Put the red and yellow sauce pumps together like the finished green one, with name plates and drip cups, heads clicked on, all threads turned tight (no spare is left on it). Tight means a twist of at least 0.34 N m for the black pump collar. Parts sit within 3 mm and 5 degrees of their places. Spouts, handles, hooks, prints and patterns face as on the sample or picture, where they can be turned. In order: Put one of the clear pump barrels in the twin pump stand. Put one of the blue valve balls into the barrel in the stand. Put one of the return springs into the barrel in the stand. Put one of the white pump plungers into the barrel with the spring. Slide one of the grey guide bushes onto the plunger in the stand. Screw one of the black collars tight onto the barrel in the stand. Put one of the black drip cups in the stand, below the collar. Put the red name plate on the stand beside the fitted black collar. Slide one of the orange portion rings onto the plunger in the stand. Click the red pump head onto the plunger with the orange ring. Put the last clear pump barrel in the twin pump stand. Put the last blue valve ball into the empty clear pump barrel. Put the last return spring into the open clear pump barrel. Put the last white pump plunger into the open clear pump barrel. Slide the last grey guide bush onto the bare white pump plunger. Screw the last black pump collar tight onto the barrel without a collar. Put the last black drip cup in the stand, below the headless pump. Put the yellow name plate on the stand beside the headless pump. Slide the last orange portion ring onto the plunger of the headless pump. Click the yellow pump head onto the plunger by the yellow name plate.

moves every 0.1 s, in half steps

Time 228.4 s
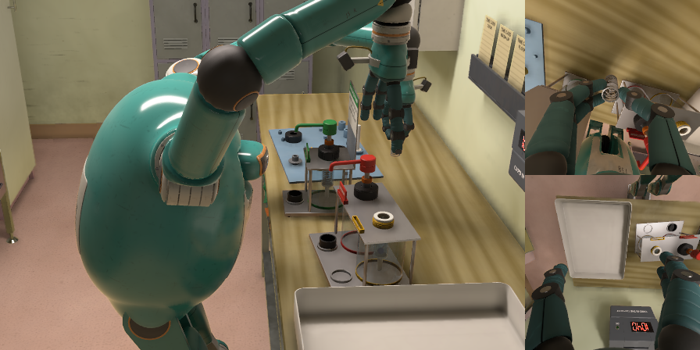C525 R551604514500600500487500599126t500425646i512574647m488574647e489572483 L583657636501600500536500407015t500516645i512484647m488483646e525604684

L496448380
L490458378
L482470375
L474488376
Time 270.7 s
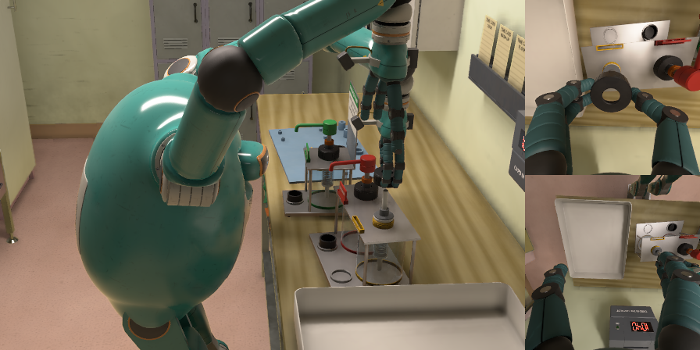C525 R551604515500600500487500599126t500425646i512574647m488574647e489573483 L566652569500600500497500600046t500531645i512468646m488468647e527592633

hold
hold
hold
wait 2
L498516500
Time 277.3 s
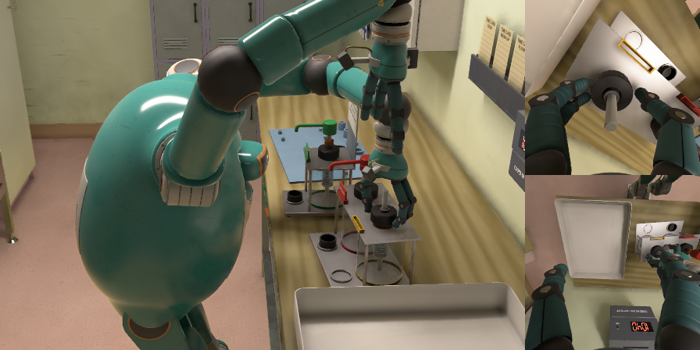C525 R551604514500600500487500599126t500425646i512574647m488574647e489573483 L565675570500600500425500566064t500541646i512460647m488460647e536619638

L500500500500398502500
L500500500500396502500
L500500500500396502500
L500500500500394500500
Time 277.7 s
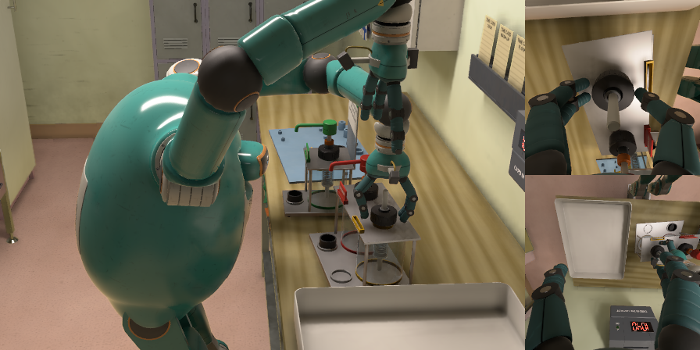C525 R551604514500600500487500599126t500425646i512574647m488574647e489573483 L565675570500600500400500495064t500541646i512460647m488460647e536618638

L500500498500394500500
L500500498500394502500
L500500500500394502500e498486500
L500500500500396502500
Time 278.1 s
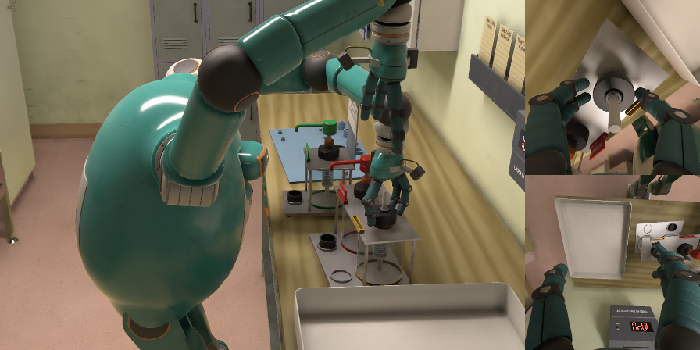C525 R551604514500600500487500599126t500425646i512574647m488574647e489573483 L565675569500600500426500432064t500541646i512460647m488460647e535616638

L500500500500396500500
L500500500500396500500
L500500500500394502500
L500500500498394502500
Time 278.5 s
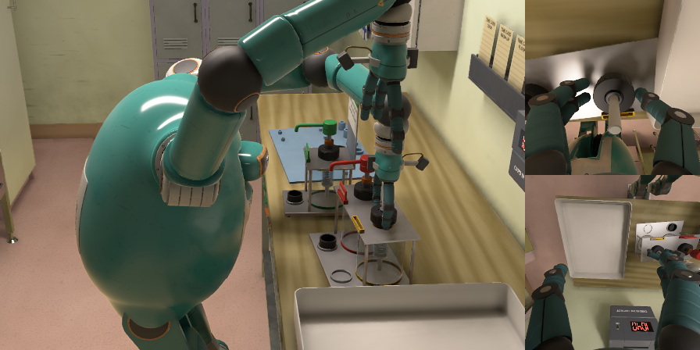C525 R551604514500600500487500599126t500425646i512574647m488574647e489573483 L565675569500600500505500400064t500541646i512460647m488460647e535614638

L500500500500394502500
L500500502500394502500
L500500500500396500500
L500500500500396500500
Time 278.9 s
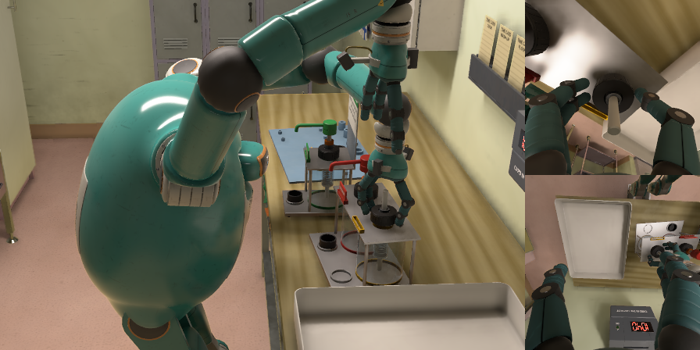C525 R551604514500600500487500599126t500425646i512574647m488574647e489573483 L565675570500600500574500433064t500541646i512460647m488460647e535612638

L500500500500396502500
L500500500500394502500
L500500500500394502500
L500500500500396502500
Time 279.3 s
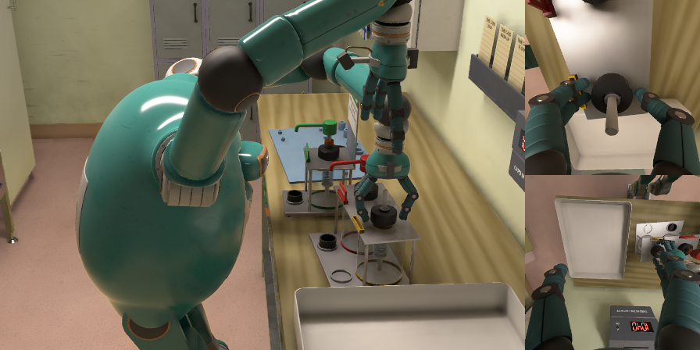C525 R551604514500600500487500599126t500425646i512574647m488574647e489573483 L565675570500600500600500506064t500541646i512460647m488460647e534610637

L500500500500396502500
L500500500500394500500
L500500500500394500500
L500500500500396502500
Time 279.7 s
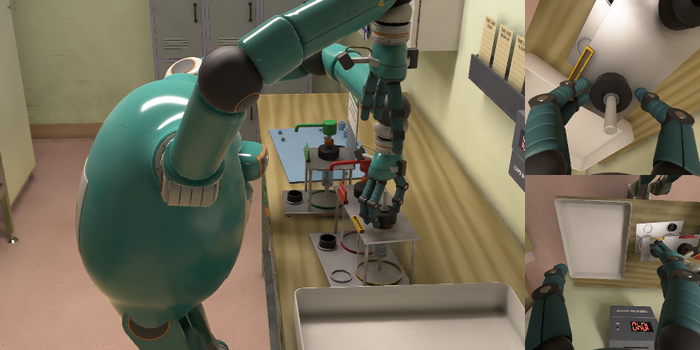C525 R551604514500600500487500599126t500425646i512574647m488574647e489573483 L565675570500600500566500575064t500541646i512460647m488460647e533607636

L500500500498396502500
L500500500500398502500t500496500i500504500m500504500
L500500500500416502500t500495500i500505500m500505500e491480493
L498500498500440500500t500495500i500505500m500505500
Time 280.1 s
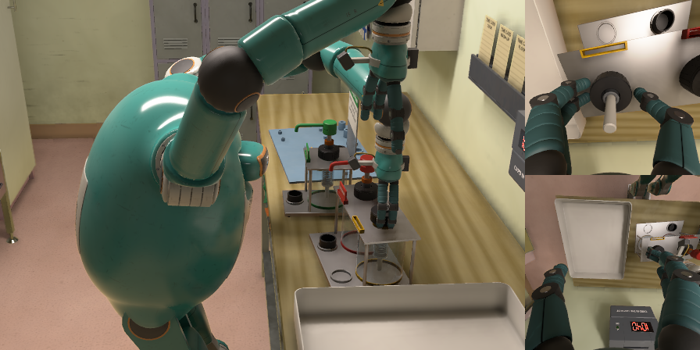C525 R551604514500600500487500599126t500425646i512574647m488574647e489573483 L565675570500600500501500600059t500538646i512462647m488463647e532603635

L498500500500468500500t500495500i500505500m500505500
L500500500500488500500t500495500i500505500m500505500
Lt500495500i500505500m500505500
Lt500495500i500505500m500499500
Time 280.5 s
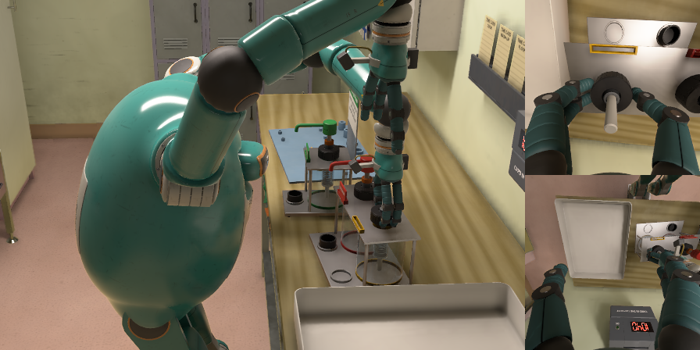C525 R551604514500600500487500599126t500425646i512574647m488574647e489573483 L565675569500600500485500599050t500534646i512467647m488466647e531602635

Lt500494499i500504499m500505499
Lt500482495i500514497m500515497
Lt500471489i500523493m500524493
Lt500468487i500526492m500526492
L500500500500504500500t500468487i500526492m500527492
L500500500500524500500
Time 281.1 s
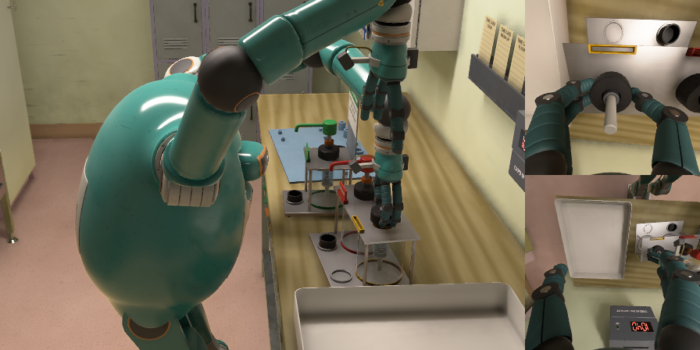C525 R551604514500600500487500599126t500425646i512574647m488574647e489573483 L565675570500600500489500599045t500531645i512468646m488468646e531602635

L500500500500546500500
L500500500500572500500
L500500500500594498500
L500500500500604498500
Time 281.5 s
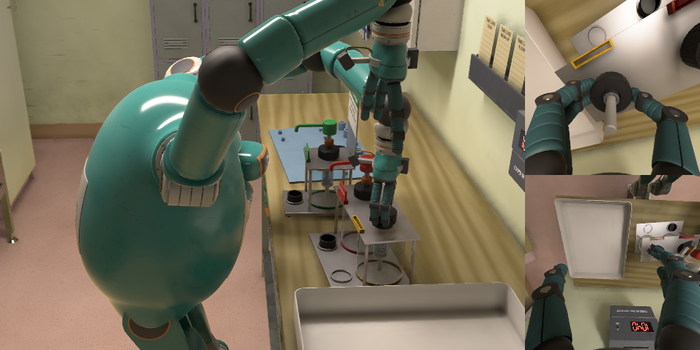C525 R551604514500600500487500599126t500425646i512574647m488574647e489573483 L565675569500600499546500589045t500531645i512468646m488468646e532604636

L500500500500604498500
L498500500502606498500
L498500502502606498500
L498500502500606500500
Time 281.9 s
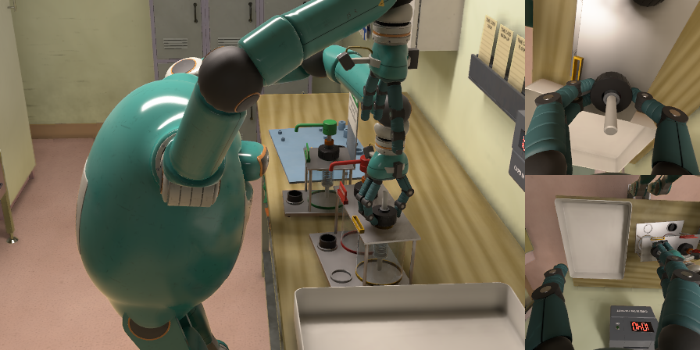C525 R552604514500600500487500599126t500425646i512574647m488574647e489573483 L566675569500600499595500530045t500531645i512469646m488468646e534608637

L498500502500604500500
L498500502502604498500
L498500504502606496500
L498500504500606498500
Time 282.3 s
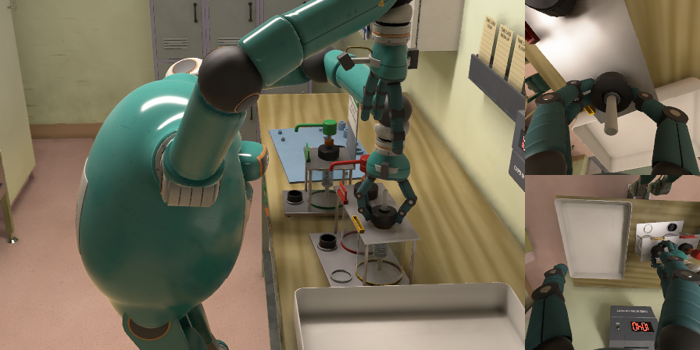C525 R551604514500600500487500599126t500425646i512574647m488574647e489573483 L565675569500600500589500454045t500531645i512469646m488469646e534611637

L498500504500606498500
L500500504500606498500
L500500504500604496500
L500500506500604496500
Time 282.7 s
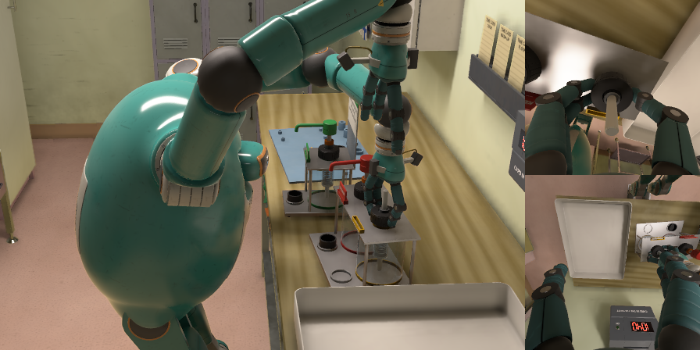C525 R551604514500600500487500599126t500425646i512574647m488574647e489573483 L565675569500600500530500405045t500532645i512469646m488469646e535614637

L500500506500606498500
L502498504500606498500
L502498504498604498500t500467487i500524493m500524493
L502500504498604498500
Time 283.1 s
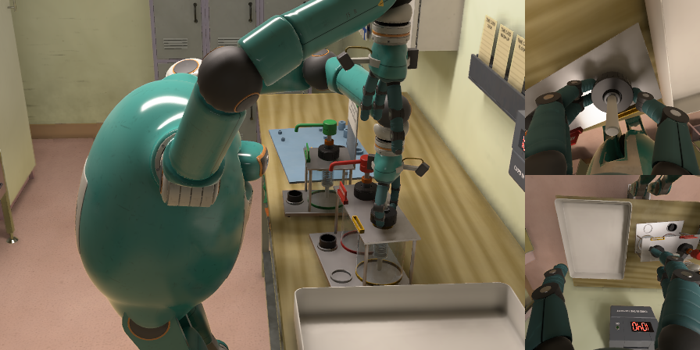C525 R551604514500600500487500599126t500425646i512574647m488574647e489573483 L565675569500600500454500411045t500532645i512470646m488470646e535616637

L502500504498604498500
L502498504500604498500
L502498504500606498500
L502500504500606500500
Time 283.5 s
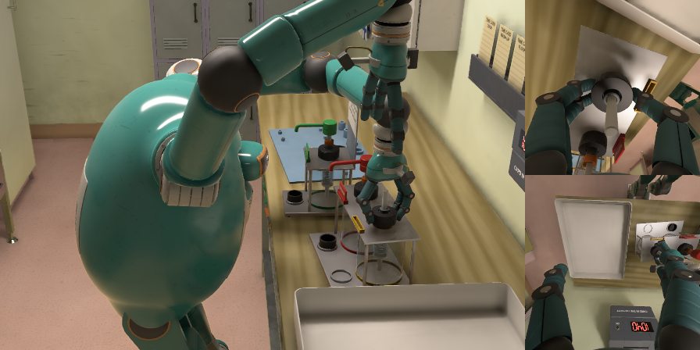C525 R551604514500600500487500599126t500425646i512574647m488574647e489573483 L565675569500600500405500470045t500532645i512470646m488470646e536618638

L502500504498604500500
L502498504500604500500
L502498504500606498500
L502500504500606498500
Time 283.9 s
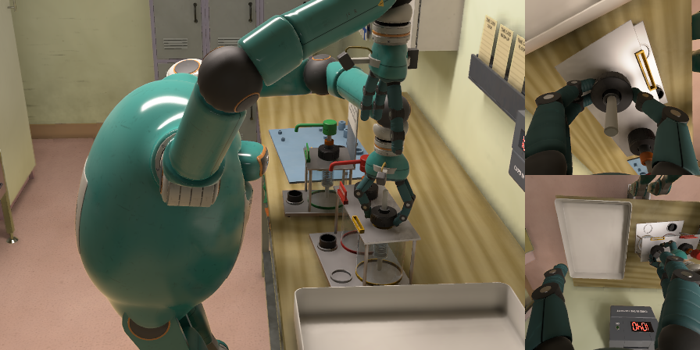C525 R551604514500600500487500599126t500425646i512574647m488574647e489573483 L565675569500600500411500547045t500532645i512469646m488469646e536619638

L502500502500600500500
L502498502500580500500
L502498502500554500500t500475492i500519495m500519495
L502498502500528498500t500491498i500507499m500507499
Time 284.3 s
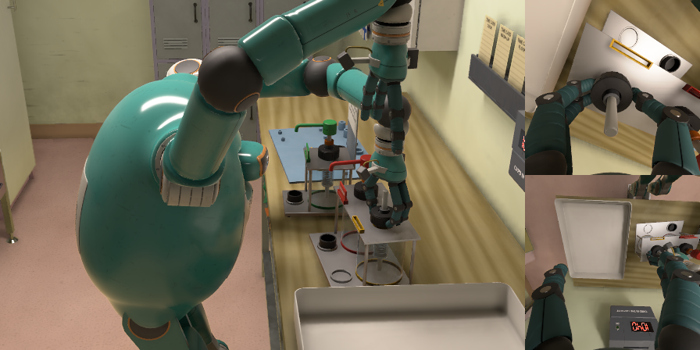C525 R551604514500600500487500599126t500425646i512574647m488574647e489573483 L565676569500600500446500584045t500532645i512469646m488469646e536620638

Lt500501500i500499500m500499500
Lt500502500i500498500m500498500
L502500502t500503500i500497500m500497500
Lt500504500i500496500m500496500
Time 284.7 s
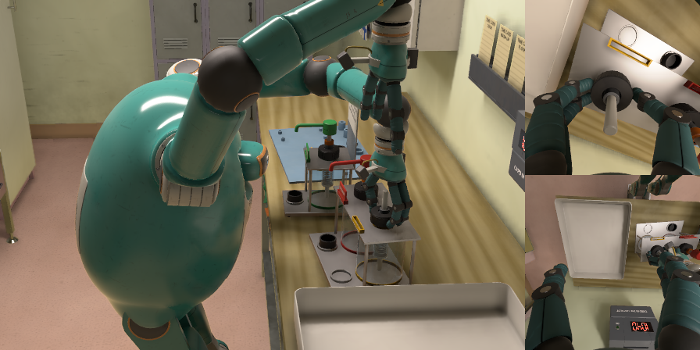C525 R551604514500600500487500599126t500425646i512574647m488574647e489573483 L565675569500600499448501585051t500535645i512466646m488466646e536620638

Lt500507500i500493500m500494500
Li500493500
Li500496500m500496500
Li500499500
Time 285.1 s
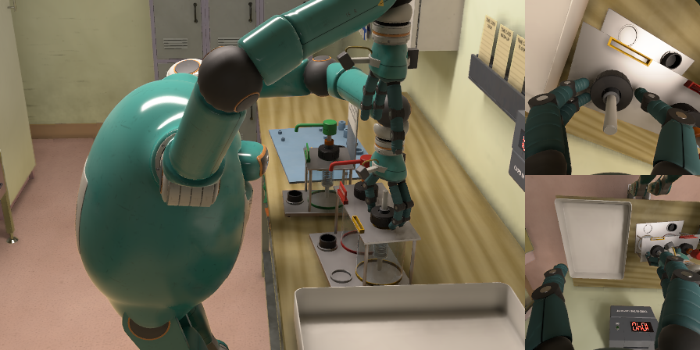C525 R551604514500600500487500599126t500425646i512574647m488574647e489573483 L565675570500600500448501585063t500541645i512460646m488461646e536620638

L500500500500498502500
L500500500500482502500
L500500500500460500500
L500500500500432500500
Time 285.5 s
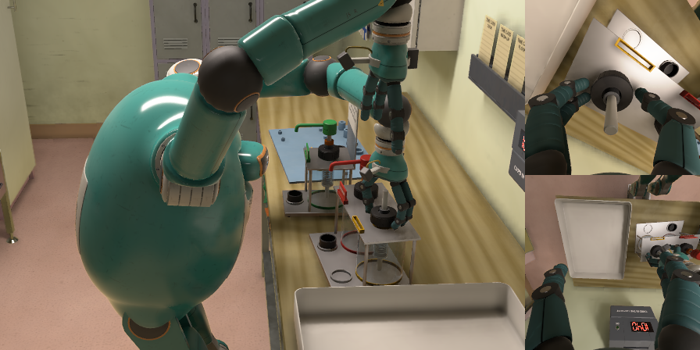C525 R551604514500600500487500599126t500425646i512574647m488574647e489573483 L565675570500600500431500572064t500541645i512460646m488460646e536620638

L500500500500408502500
L500500500500398502500
L500500498500396500500
L500498500500394500500
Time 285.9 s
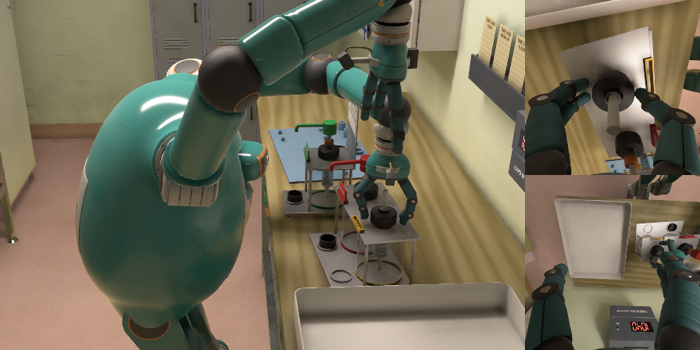C525 R551604514500600500487500599126t500425646i512574647m488574647e489573483 L565676569500600500401500515064t500541645i512460646m488460646e536619638

L498498500500394502500
L500500500500394502500
L500502500500396502500
L500500500500396502500
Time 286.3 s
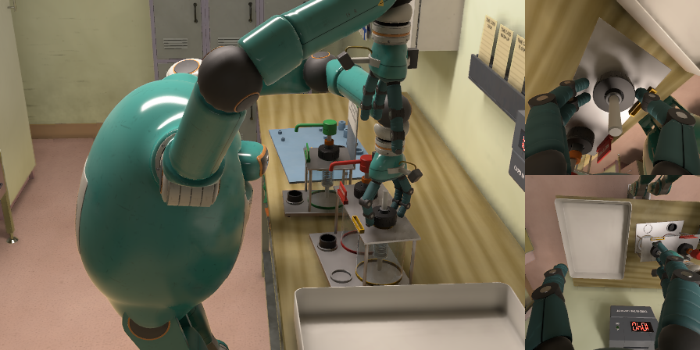C525 R551604514500600500487500599126t500425646i512574647m488574647e489573483 L565676570500600500426500433064t500541645i512460646m488460646e536618638

L500500500500396500500
L500500500500394500500e498484500
L500500500500394502500
L500498500500396502500
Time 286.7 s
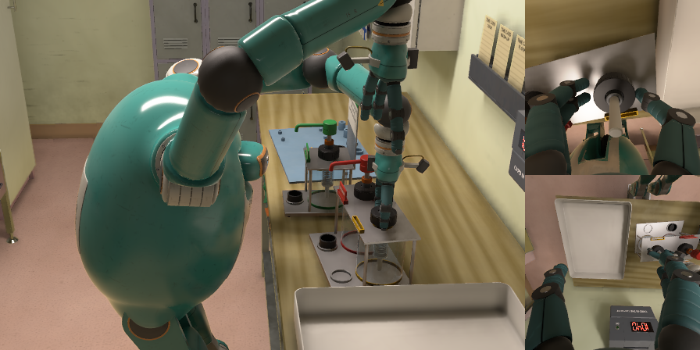C525 R551604514500600500487500599126t500425646i512574647m488574647e489573483 L565675570500600500496500400064t500541645i512460646m488460646e535615638

L500500500500396500500
L500500500500396500500
L500500500500394502500
L500500500498394502500
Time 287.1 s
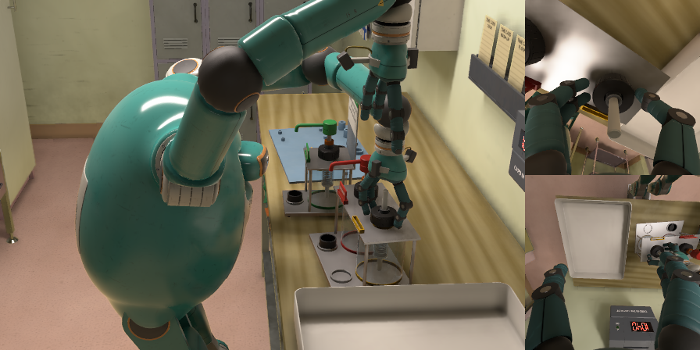C525 R551604514500600500487500599126t500425646i512574647m488574647e489573483 L565675569500600500567500426064t500541645i512460646m488460646e535613638

L500500500498396502500
L500500500500396502500
L500500500502394502500
L500500498500394502500
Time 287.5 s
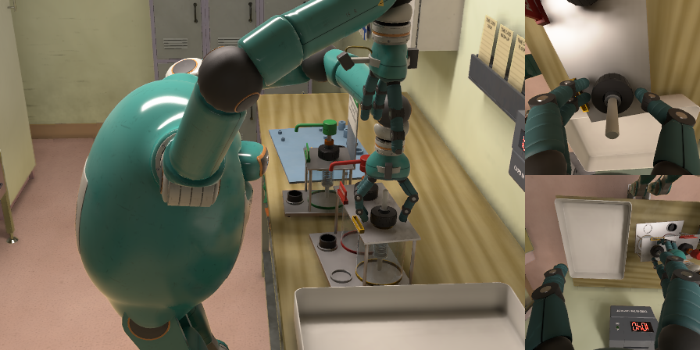C525 R551604515500600500487500599126t500425646i512574647m488574647e489573483 L565675570500600500599500486064t500541645i512460646m488460646e534611637

L500500500500396500500
L500500502500396500500
L500500500500396502500
L500500500500394502500
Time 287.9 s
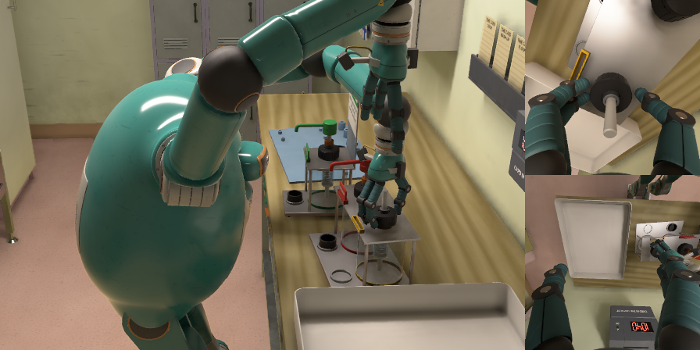C525 R551604515500600500487500599126t500425646i512574647m488574647e489573483 L565675570500600500574500567064t500541645i512460646m488460646e534608637

L500500500500394502500
L500498500500396502500
L500500500500400502500t500496500i500504500m500504500
L498500500500416500500t500495500i500505500m500505500
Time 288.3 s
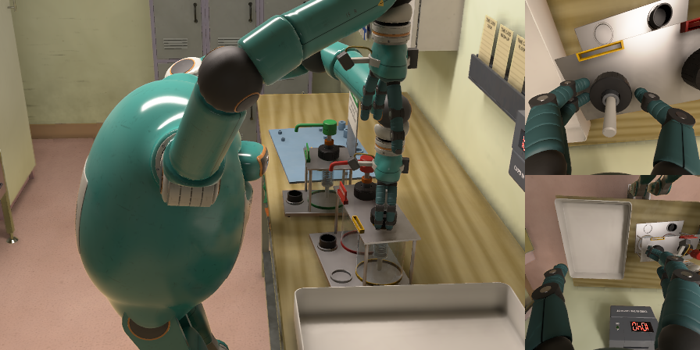C525 R551604514500600500487500599126t500425646i512574647m488574647e489573483 L565675570500600500507500600061t500540645i512461647m488462646e533605636

L500500500500440500500i500505500
L500500500500468500500t500495500i500505500m500505500
L500500500500488500500t500495500i500505500m500505500
L500500500i500505500m500505500
